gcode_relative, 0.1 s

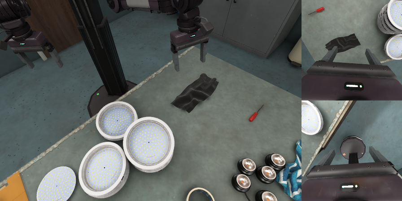R 399 -11 1016, 0 0 -100, 0 -100 0, 110. L 408 536 1001, 15 10 -98, 38 -93 -4, 90. Camera 877 455 1402, -60 -10 -79, -5 99 -9

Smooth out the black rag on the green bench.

T2 G91 G1 X-3.3 Y12.9 Z8.8 A0.8 B-1.3 C3.5 S86.0
